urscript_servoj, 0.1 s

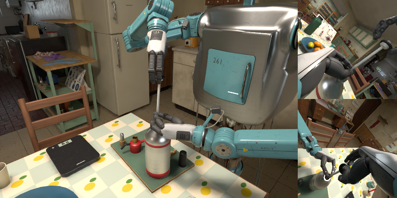R joints 81 27 -58 116 63 -90 39, 446 -34 399, 2 0 -100, 76 65 2, 45, tips 15 17 124, 24 77 125, 6 77 125. L joints 49 38 -82 96 54 18 88, 452 -26 261, -14 -99 4, -99 14 0, 2, tips 15 -38 124, 22 -54 125, 4 -55 125. Torso joints 365. Base. Camera 814 421 594, -53 -73 -42, -80 59 -2
servoj([1.4114, 0.4735, -1.0154, 2.0296, 1.1050, -1.5635, 0.6734]) # right
rq_move(135) # right
set_thumb([0.015, 0.017, 0.124]) # right
set_index([0.024, 0.077, 0.125]) # right
set_middle([0.006, 0.077, 0.125]) # right
servoj([0.8572, 0.6555, -1.4390, 1.6814, 0.9493, 0.3094, 1.5406]) # left
rq_move(250) # left
set_thumb([0.015, -0.038, 0.124]) # left
set_index([0.022, -0.054, 0.125]) # left
set_middle([0.004, -0.055, 0.125]) # left
set_torso([0.365])
set_base([0.000, 0.000, 0.0000])

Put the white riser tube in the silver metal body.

servoj([1.4128, 0.4725, -1.0151, 2.0289, 1.1063, -1.5650, 0.6737]) # right
rq_move(150) # right
set_thumb([0.015, 0.021, 0.124]) # right
set_index([0.024, 0.073, 0.125]) # right
set_middle([0.006, 0.073, 0.125]) # right
rq_move(255) # left
set_thumb([0.017, -0.054, 0.118]) # left
set_index([0.020, -0.041, 0.120]) # left
set_middle([0.004, -0.050, 0.122]) # left
